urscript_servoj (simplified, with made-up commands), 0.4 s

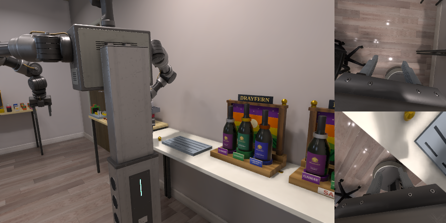R joints 63 47 -122 112 -45 -35 -2, 306 -320 91, 0 0 -100, -54 -84 0, 45. L joints 96 46 -117 118 -59 -25 -28, 511 299 308, 34 -3 -94, -9 -100 0, 66. Torso joints 911. Base. Camera -950 372 542, 81 -56 -19, -57 -82 -4
right: servoj([1.0929, 0.8217, -2.1208, 1.9550, -0.7901, -0.6080, -0.0287])
right: rq_move(152)
left: servoj([1.6675, 0.8020, -2.0363, 2.0603, -1.0289, -0.4365, -0.4827])
left: rq_move(102)
set_torso([0.911])
set_base([0.000, 0.000, 0.0000])

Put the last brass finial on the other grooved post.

right: servoj([1.0913, 0.8244, -2.1205, 1.9481, -0.7848, -0.6015, -0.0380])
left: servoj([1.6661, 0.7906, -2.0340, 2.0460, -1.0305, -0.4286, -0.4827])
set_base([0.057, -0.003, -0.1027])
